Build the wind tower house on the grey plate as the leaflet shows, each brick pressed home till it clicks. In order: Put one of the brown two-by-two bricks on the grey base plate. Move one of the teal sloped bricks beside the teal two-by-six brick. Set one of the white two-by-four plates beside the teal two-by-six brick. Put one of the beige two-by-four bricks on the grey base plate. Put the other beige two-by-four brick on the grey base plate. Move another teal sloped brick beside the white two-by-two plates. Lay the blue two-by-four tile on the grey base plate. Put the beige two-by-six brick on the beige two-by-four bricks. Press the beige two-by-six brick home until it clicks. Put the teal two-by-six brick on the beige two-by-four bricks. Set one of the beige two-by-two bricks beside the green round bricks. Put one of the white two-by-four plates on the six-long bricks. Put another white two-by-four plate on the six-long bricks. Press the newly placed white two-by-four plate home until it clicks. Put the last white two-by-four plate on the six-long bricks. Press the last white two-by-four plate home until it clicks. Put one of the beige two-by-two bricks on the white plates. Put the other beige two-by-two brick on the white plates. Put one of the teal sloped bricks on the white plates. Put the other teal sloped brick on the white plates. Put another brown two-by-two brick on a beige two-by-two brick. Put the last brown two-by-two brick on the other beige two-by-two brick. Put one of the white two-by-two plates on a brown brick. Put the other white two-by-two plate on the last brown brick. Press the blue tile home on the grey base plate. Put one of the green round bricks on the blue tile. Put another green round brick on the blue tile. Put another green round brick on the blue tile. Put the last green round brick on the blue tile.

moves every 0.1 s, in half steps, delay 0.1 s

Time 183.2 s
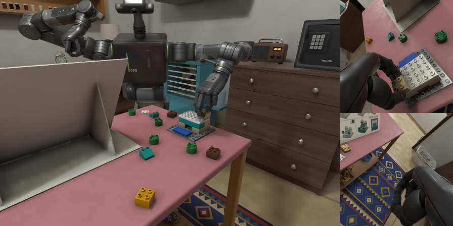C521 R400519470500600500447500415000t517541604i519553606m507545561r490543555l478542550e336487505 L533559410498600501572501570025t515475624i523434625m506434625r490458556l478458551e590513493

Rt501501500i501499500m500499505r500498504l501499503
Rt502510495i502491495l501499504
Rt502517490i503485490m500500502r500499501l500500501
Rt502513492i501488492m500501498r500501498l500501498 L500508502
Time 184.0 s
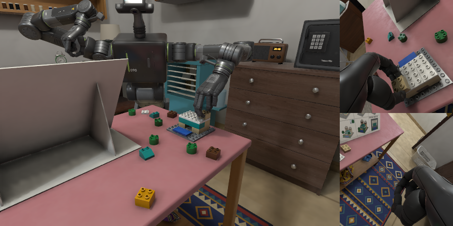C521 R399519470500600500447500415000t517542604i520552606m507545562r490543556l478542551e336487505 L533560410498600500572501570025t515475624i523435625m506435625r490458556l478458551e589514493

Rm500500502r500500501l501499501 L500526504m499516493r500499500
Rt500501499i500499499m500499505r500499503l501498503
Rt502510495i501491495m500499505r500499504l501499503
Rt503517490i503485490m500499502r500499501
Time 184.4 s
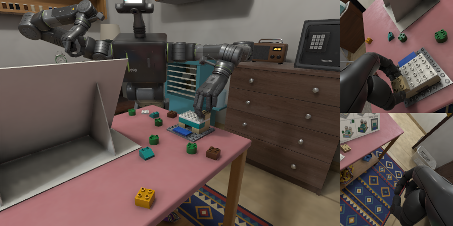C521 R399519471500600500447500415000t517540604i520553606m507545565r490542557l478541552e336487505 L533560410498600500572501570025t514475624i523435625m505435624r490457556l478458551e590514493

Rm500500499r500500499l500501500
Rt502510494i501491494m500500497r500501497l500501498 L500518502
Rt502505497i502495497 L500506502
Rt501500500i501499500m500500497r500501498l500501498 L500502502t502481495i499509498m500509497
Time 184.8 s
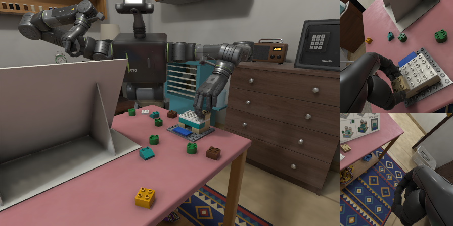C521 R399519471500600500447500415000t517542603i519552606m507544564r490543557l478542552e336487505 L533560410498600500572501570025t514475624i523435625m505435624r490457556l478458551e589514493

Rt501496502i500503502m500501497r500501498l500501498 L500502502t499500500i500501500m500501500
Rt500496501m500501500r499500500l501500500 Lt500501500i500499500m500499500
Rm500500503r500499502l501499502 L500502504t500501500i500498500m500499500
Rt501506496i501494496m500499505r500498504l501498504 Lt500501500i500498500m500498500
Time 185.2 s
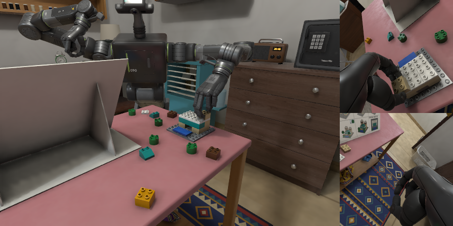C521 R399519470500600500447500415000t518539605i520555607m507545562r490543555l478542550e336487505 L533560410499600501572500570029t514478624i523433625m505434625r490457556l478458551e589514493

Rt502515492i503487491r500499503 Lt500502500i500498500m500498500
R500502502t503517490i503485489m499500500r500501500l501500500 Lt500507500i500492500m500491500r500502503l500501503
Rt502513492i502488492m500500497r500501498l500501498 Lt500505500r500503504
Rt502509495i502492495 Lt501503500m501494500r500502507l501502506
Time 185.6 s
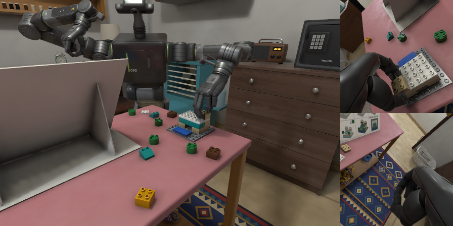C521 R400519470500600500447500415000t517542603i519552606m506544565r490542558l479541553e336487505 L533560410499600501572500570039t514482624i523428625m505428625r490458558l478459552e590514493

Rt501504498i501496498m500500497r500501498l500500498 Lt501500500l500501504
Rt500499500i500501500m500501497r500501498l500501498 L500494502r500500504l500500502e498488498
Rt500497501i500503501m500501499 L500480502t500499500r500500502l500500502
Rm500500502r500499501l500500501 L500468500r500500502l501501502
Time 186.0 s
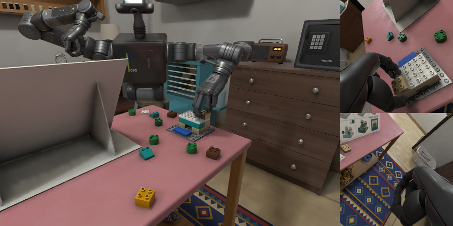C521 R400519470500600500447500415000t517542604i519552606m506545562r490543556l478542551e337487505 L533560411499600501572500570044t515483624i523424625m506424625r490460564l478460557e590513493

Rt501501499i501499499m500499505r500499503l501498503 L498464500r500500502l501501503
Rt502510495i502490494r500499503l501498503 L498472502
Rt503517490i503484490m500500502
Rt502513492i503488492m500501498r500501498l500501499 L500498502
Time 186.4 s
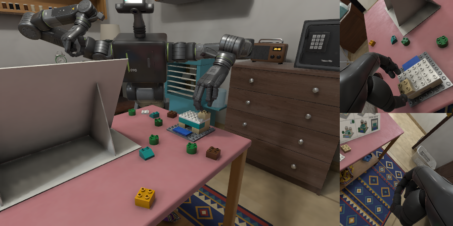C521 R400519470500600500447500415000t518542603i519552605m507544566r490542558l479540553e337487505 L533552410499600501572500570043t515482624i523424625m506424625r490460566l479461560e589511493

Rt501508495i502492495m500500497l500501498
Rt501504498i502496498m500500497
Rt500499500i501501500m500501497r499501498l500501498
Rt500497501i500503501 Lt500503501i500495501m500504498
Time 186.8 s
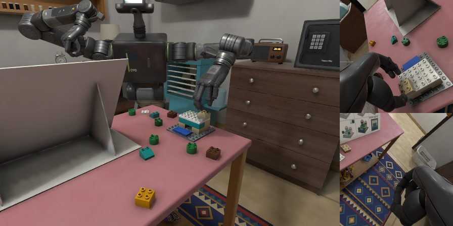C521 R400519470500600500447500415000t518542604i520552606m507545563r490543556l478541551e337487505 L533552410499600501572500570043t515482624i523424625m506424625r490460566l479461560e589511493

Rm500500502r500499501l501500501 Lt500512502i498486502m499520487
Ri499501501m500499504r500498503l501499503 Lt500522500i495478500m499528471
Rm500499505r500498504l501499503 Lt500525498i493477497m500526457
Rt500500501i500499500m500499504l500499503 Lt500518497i494484496m501511467
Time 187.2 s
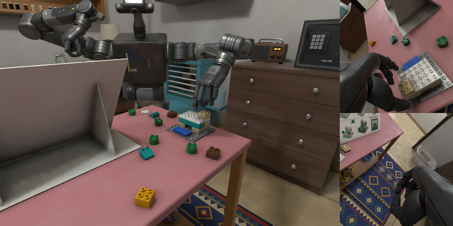C521 R400519470500600500447500415000t518539604i519555607m507545564r490542558l479541552e337487505 L533552410499600501572500570056t515498625i520406627m505449603r490460566l479461560e589511493

Rt500501501r500500502 Lm501503484
Ri500498500 Lm500501494
Rt500501500m500500501 Lm500501496
hold
